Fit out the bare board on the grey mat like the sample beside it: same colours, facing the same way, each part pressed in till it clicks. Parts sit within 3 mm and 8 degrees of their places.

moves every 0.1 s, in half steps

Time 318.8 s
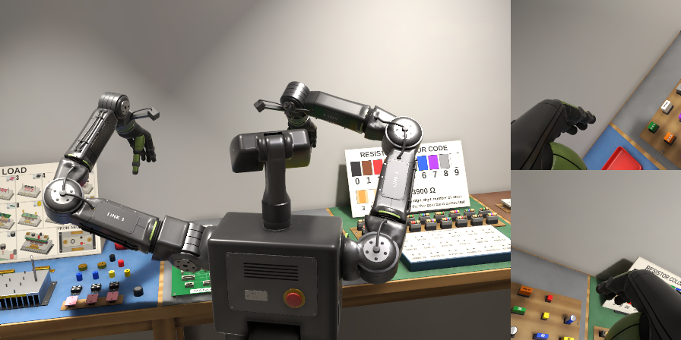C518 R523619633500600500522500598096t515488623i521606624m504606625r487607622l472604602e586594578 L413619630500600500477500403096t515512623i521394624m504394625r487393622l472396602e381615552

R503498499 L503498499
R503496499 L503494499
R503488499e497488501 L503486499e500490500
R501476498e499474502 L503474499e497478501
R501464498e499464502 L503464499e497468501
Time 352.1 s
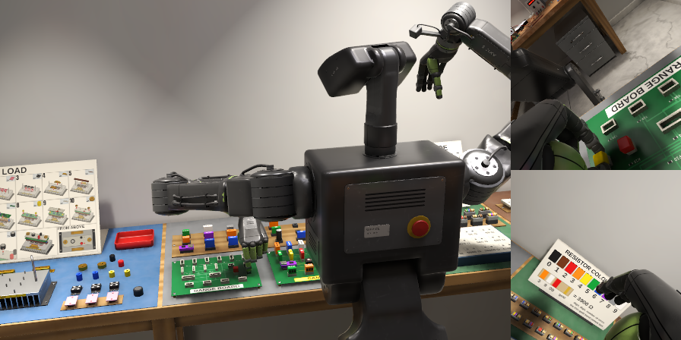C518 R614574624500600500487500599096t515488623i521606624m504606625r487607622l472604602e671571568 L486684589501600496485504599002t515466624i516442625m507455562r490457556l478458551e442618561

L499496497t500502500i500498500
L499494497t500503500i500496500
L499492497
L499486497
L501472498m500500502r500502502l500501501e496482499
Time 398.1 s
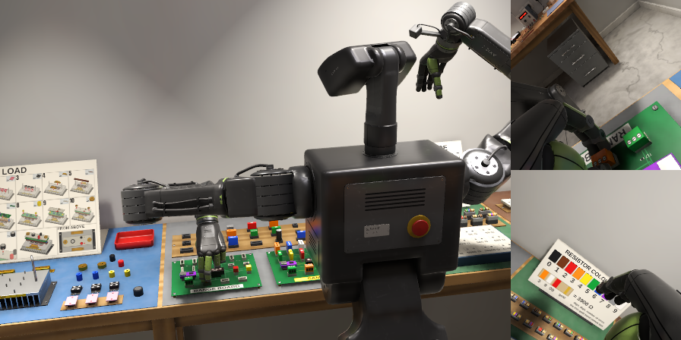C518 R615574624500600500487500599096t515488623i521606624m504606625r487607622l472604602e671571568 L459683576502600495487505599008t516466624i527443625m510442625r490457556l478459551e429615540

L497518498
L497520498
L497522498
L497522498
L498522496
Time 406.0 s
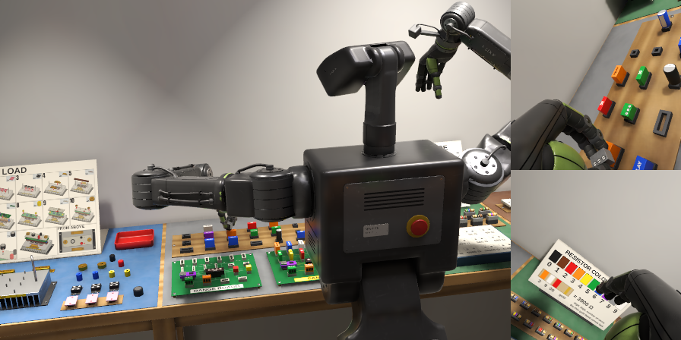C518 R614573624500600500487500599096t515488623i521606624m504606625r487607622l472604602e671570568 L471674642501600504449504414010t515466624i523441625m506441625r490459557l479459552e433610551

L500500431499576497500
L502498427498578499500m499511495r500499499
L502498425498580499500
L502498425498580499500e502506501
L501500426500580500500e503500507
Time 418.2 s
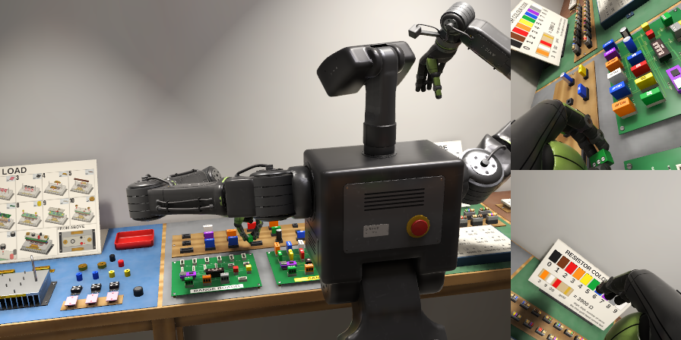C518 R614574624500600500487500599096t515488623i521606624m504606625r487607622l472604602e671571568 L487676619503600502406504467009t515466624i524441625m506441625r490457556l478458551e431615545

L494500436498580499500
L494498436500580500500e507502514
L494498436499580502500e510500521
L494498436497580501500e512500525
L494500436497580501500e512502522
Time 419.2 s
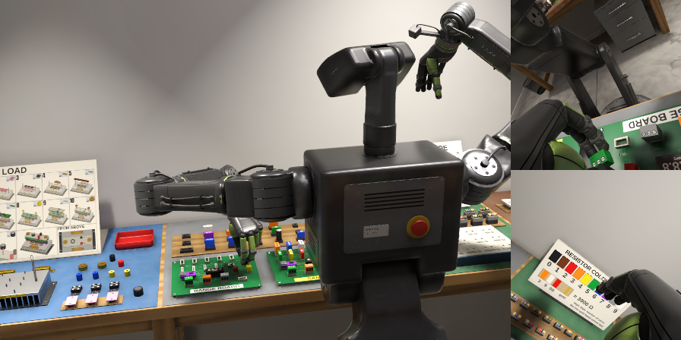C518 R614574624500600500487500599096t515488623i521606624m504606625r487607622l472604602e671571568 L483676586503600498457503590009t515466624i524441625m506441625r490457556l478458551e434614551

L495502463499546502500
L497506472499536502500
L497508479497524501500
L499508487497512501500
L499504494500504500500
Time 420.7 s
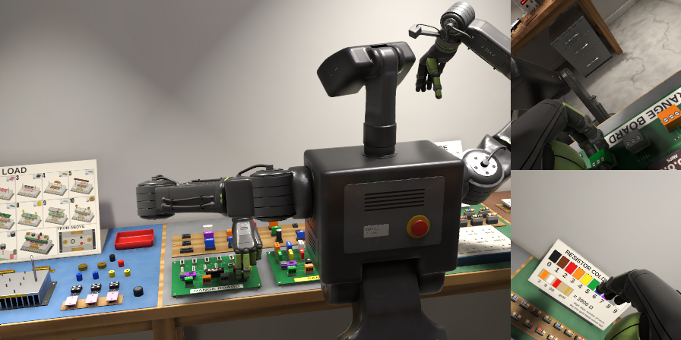C518 R614574624500600500487500599096t515488623i521606624m504606625r487607622l472604602e671571568 L482683579500600499485501599009t515466624i524441625m506441625r490457556l478458551e435617551

hold
hold
L499504497t504475490i497514495m500512495
L499506497t506463480i496521490m499518490l500500501
L499510497t506461478i496522490m499519490
L499512497t506460478
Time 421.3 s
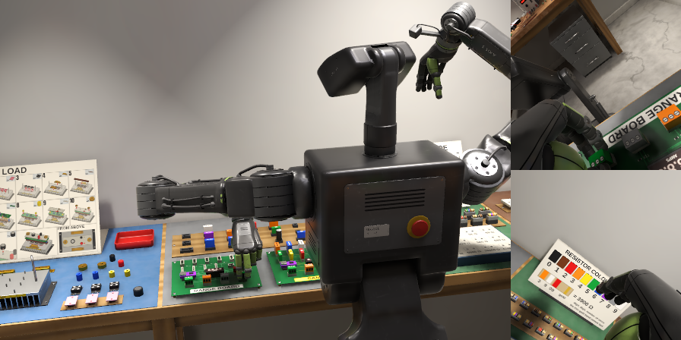C518 R614573624500600500487500599096t515488623i521606624m504606625r487607622l472604602e671571568 L482683579500600499485501599008t514465623i522442625m502442624r490457556l478458551e435617551

L499516497i497523490m501519490
L501518498
L499522497
L495522497
L495524497
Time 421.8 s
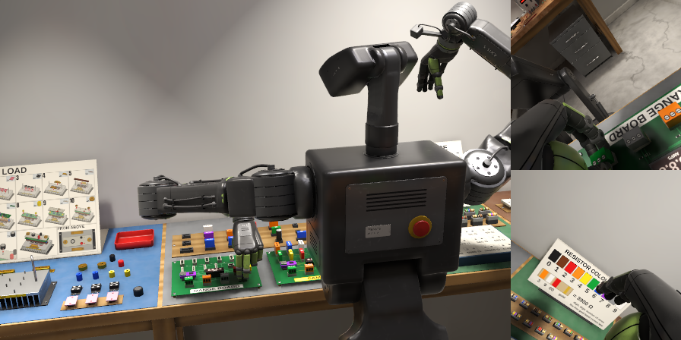C518 R615574624500600500487500599096t515488623i521606624m504606625r487607622l472604602e671571568 L483684579500600499485501599008t517465623i525442625m508441624r490457556l478458551e435617552

hold
hold
hold
hold
L495512497500500500500t501478492i497511496m498510496
L495502497t499500500i500501500m500501500
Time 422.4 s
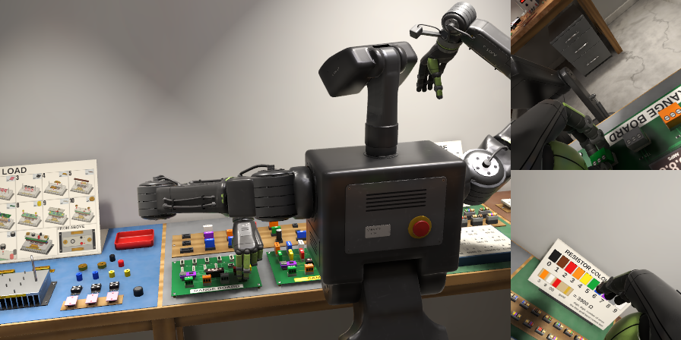C518 R615574624500600500487500599096t515488623i521606624m504606625r487607622l472604602e670571569 L483683579500600499485501599009t517465624i524441625m507441625r490457556l478458551e435617552

L498496496t500502500i500498500m500498500
L498492496t501503500i500496500m501496500
L499490497t501503499
L501486498i500497500
L501476503502494501500t500501500i500498500r500500501l500500501
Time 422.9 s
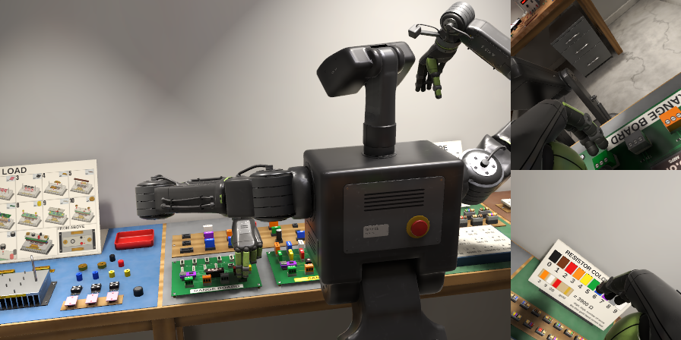C518 R614573624500600500487500599096t515488623i521606624m504606625r487607622l472604602e671571568 L482681579500600499485501599018t517470623i524437626m508437625r490457556l478458551e435616551

L497468508500484500500t499501501m499499500r500502504l501502503
L496472517501468498500r500501503l500501503e494486494
L496480528501450498500t498500501m498499500r500502506l501501505e492486490
L494488539498434499500i499500500r500500504
L492494545498424499500t499500500r500500504l500500503
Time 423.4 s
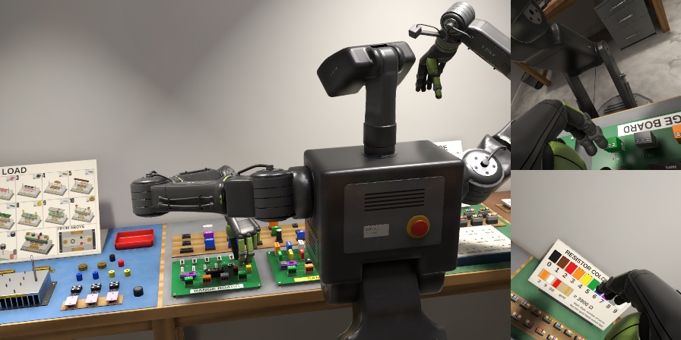C518 R614573624500600500487500599096t515488623i521606624m504606625r487607622l472604602e671571568 L481676587500600499443501582020t515470625i524436626m506436625r490459563l479460557e433613549

L494498546501422498500r500500502l500500502
L494498546501422498500r500500502
L494498546501422498500e488494475
L494498546501420498500r500501501l501501501e487492472
L494498546503420499500r500501501e487492470
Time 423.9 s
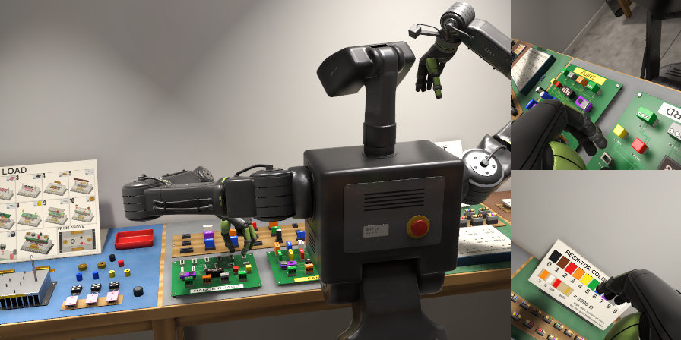C518 R614573624500600500487500599096t515488623i521606624m504606625r487607622l472604602e671571568 L480676599502600499404502528020t515471624i523436626m506436625r490459565l478460559e430613542

L492498545503422499500
L494498546501422498500
L494498546501420498500
L494498546503420499500
L495500544503422499500
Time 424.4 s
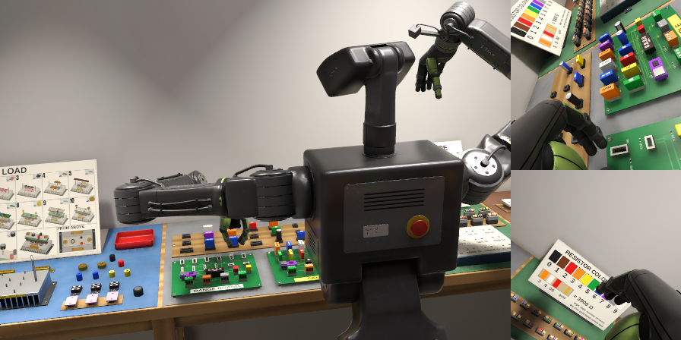C518 R614573624500600500487500599096t515488623i521606624m504606625r487607622l472604602e671571568 L477676614503600501415503448020t515471624i523436626m506436625r490460566l479461560e427612535

L495498544503426499500
L496498543502430501500
L497498541502432501500
L496498538502432501500e506510516
L497498537503434499500e510526518
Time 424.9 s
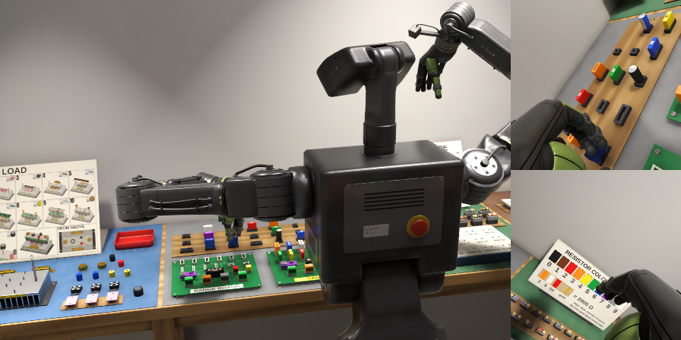C518 R614573624500600500487500599096t515488623i521606624m504606625r487607622l472604602e671571568 L476676625501600503458503409020t515471624i523436626m506436625r490460566l479461560e427612537

L496498536503436499500
L495498533502442501500
L497496527502452501500
L497498519503464499500
L497500512500476500500
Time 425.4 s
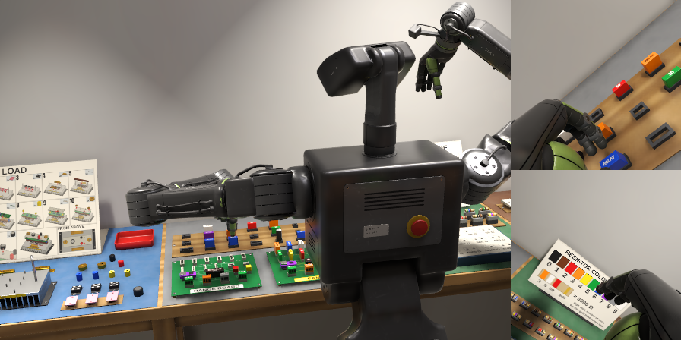C518 R614574624500600500487500599096t515488623i521606624m504606625r487607622l472604602e671571568 L475676633500600505507505400020t515471624i523436626m506436625r490460566l479461560e431617544

L499500504500486500500
hold
L501498498
hold
hold
L501508498
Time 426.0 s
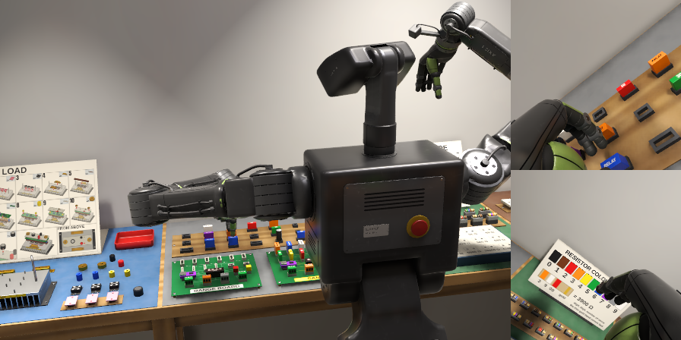C518 R614573624500600500487500599096t515488623i521606624m504606625r487607622l472604602e671571568 L475676634500600505511505401020t515471624i523436626m506436625r490460566l479461560e432618545

L501516498499500502500
L501522498
L499522497
L499518497
L501510498
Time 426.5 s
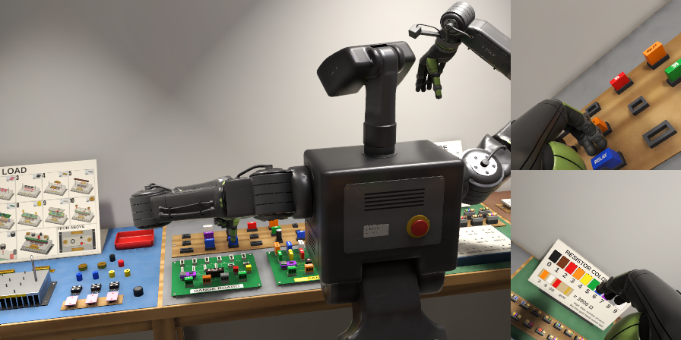C518 R614574624500600500487500599096t515488623i521606624m504606625r487607622l472604602e671571568 L475682634499600504511504401020t515471624i523436626m506436625r490460566l479461560e433620546

L501504498
hold
hold
hold
Lt500495500i500506500m500504500
hold
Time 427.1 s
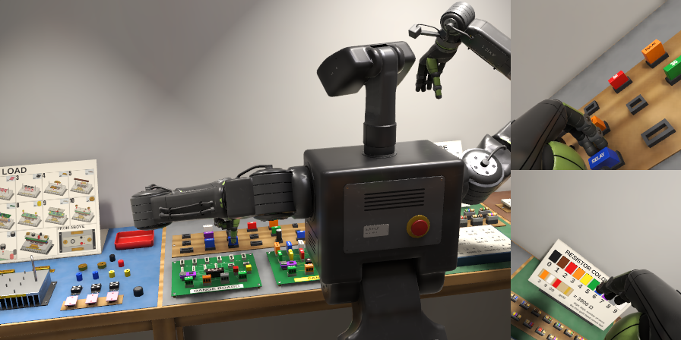C518 R614573624500600500487500599096t515488623i521606624m504606625r487607622l472604602e671571568 L475682634499600504511504401015t515468624i523439626m506438625r490460566l479461560e433621546

Lt500495500i500506500m500504500
Lt500496500i500506500m500504500
Lt500501500i500501499m500505500
Lt500498499i500503499m500501500
Lt501488496i499506498m500503498r500500499l500500499
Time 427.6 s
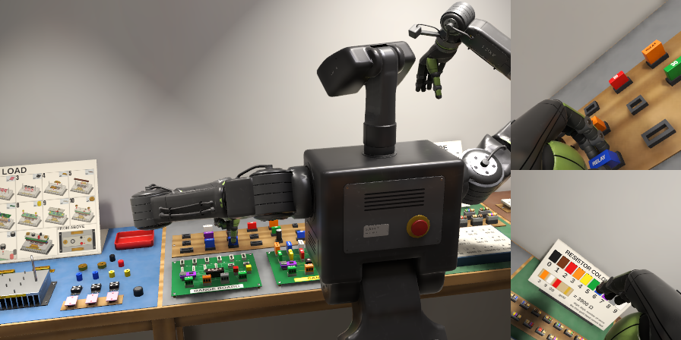C518 R614573624500600500487500599096t515488623i521606624m504606625r487607622l472604602e671571568 L475682634499600504511504401010t515467625i524442626m506442625r490460566l479461560e433620546

Lt502478493i498510497m500506497r500500497l500500497
Lt503474490i497513495m499510495l501500497
Lt503476491r500500497
L499492497i497514495m499511495r500500497l501499497
L499484497
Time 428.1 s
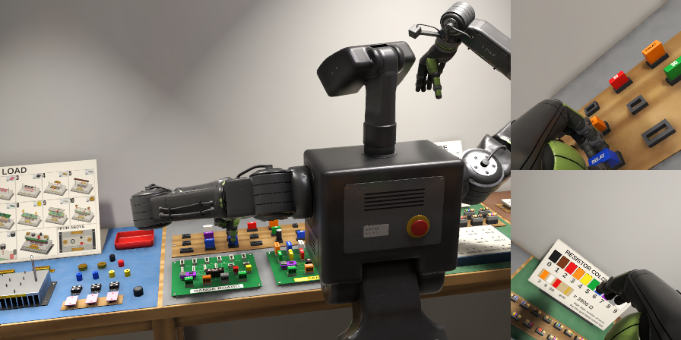C518 R614574624500600500487500599096t515488623i521606624m504606625r487607622l472604602e671571568 L475682634499600504511504401007t515464624i523442626m506442625r490460561l479460555e433620546

L498470496500496500500r500500497l500500498
L493456493500488500500i498515494r500500497l500500498
L483454482500474500500
L472466470500456500500
L465482462500440500500r499499499l500499499e498494499
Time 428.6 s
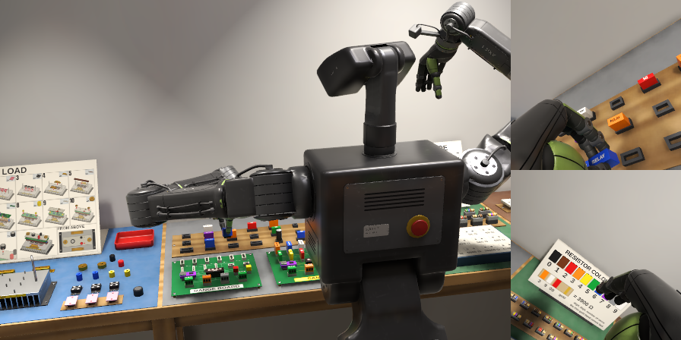C518 R614573624500600500487500599096t515488623i521606624m504606625r487607622l472604602e671571568 L471673630499600504531504405007t515465624i524443626m506442625r491460558l479460553e431618544

L459492456500428500500
L454494453500424500500
L453498452498422499500r500499499l500499499
L454500453498422499500
L455500451497422501500e509506515
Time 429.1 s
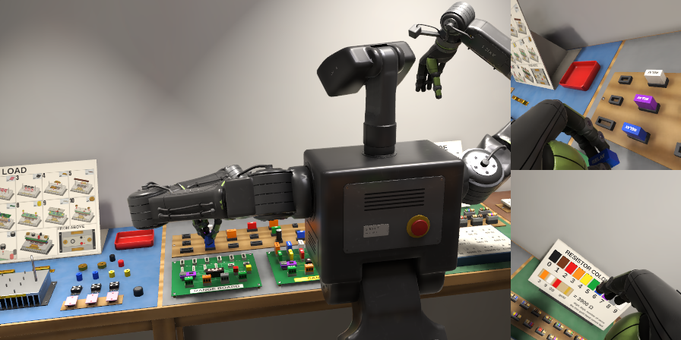C518 R614574624500600500487500599096t515488623i521606624m504606625r487607622l472604602e671571568 L457672617498600502589503455007t515465624i524443626m506442625r490459557l478459551e432619545

L458500455497426501500r500499499
L463502461499434502500
L470506466499446502500
L475508472498458499500e502502504
L482510481498468499500e501494506
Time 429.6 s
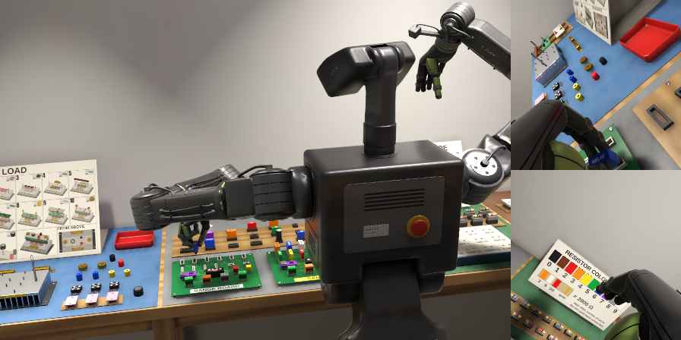C518 R614574624500600500487500599096t515488623i521606624m504606625r487607622l472604602e671571568 L448674608497600499600503506007t515465624i524443626m506442625r490458556l478458551e433621546

L487512487499480502500e501494506
L494510494499490502500e501498503
L499504497
L501500498
hold
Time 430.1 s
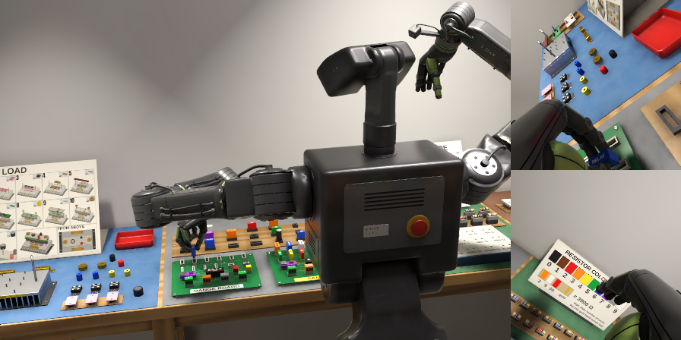C518 R614573624500600500487500599096t515488623i521606624m504606625r487607622l472604602e671571568 L447676607497600498599504513007t515465624i524443626m506442625r490458556l478458551e433620547

hold
L498506499503496495500
L498514499504492491500
L498514499
L501510498501498498500
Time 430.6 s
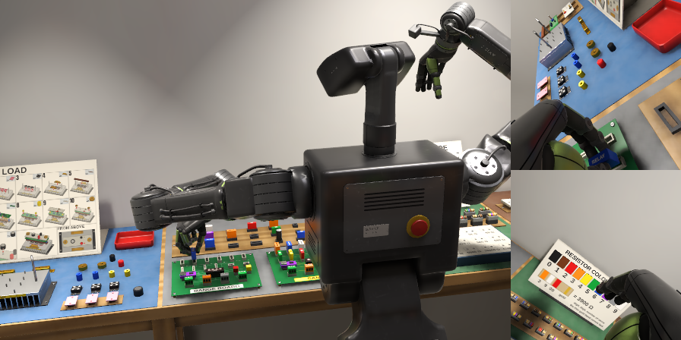C518 R614573624500600500487500599096t515488623i521606624m504606625r487607622l472604602e671571568 L447679607501600500599499516007t515465624i524443626m506442625r490458556l478458551e433621546

L501508498
L501508498500500500500
L501512496
L501516496
L499516497498500499500
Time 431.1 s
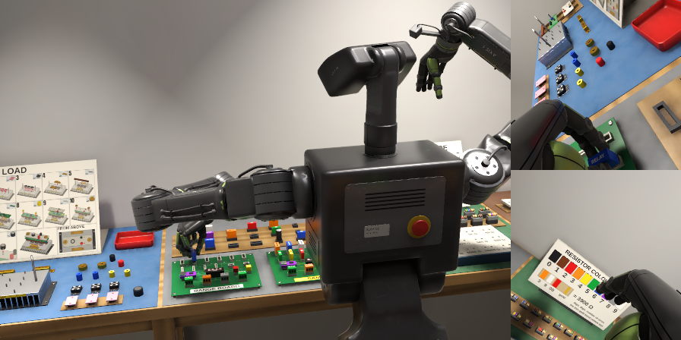C518 R615573624500600500487500599096t515488623i521606624m504606625r487607622l472604602e671571568 L447680607501600500599499517007t515465624i524443626m506442625r490458556l478458551e433622546

hold
L501514496
hold
Lt504472488i497516494m499512494r500499500
Lt505465483i496519491m499516492
L500516493t505464482i496520491
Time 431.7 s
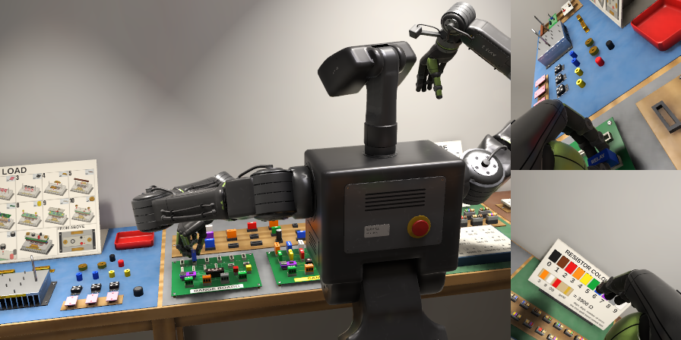C518 R615574624500600500487500599096t515488623i521606624m504606625r487607622l472604602e671571568 L447680608501600500599499517007t515464624i522443626m506442624r490457556l478458551e433622546

L500520493
L499522490496500499500i501521491
L499526490t506464481i502520491
L499530490
L498528492
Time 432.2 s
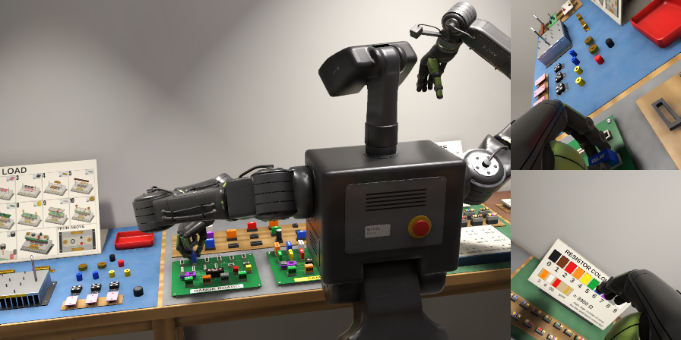C518 R615574624500600500487500599096t515488623i521606624m504606625r487607622l472604602e671571569 L447682607501600499599499517006t515464624i525444626m507442624r490457556l478458551e434622547

L499524494
Li493517492
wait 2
L499512497t502481493i496509497m499508497
L499502497498502499500t500501500i501500500m500501500
L501496498500500500500t500502500i501498500m500498500
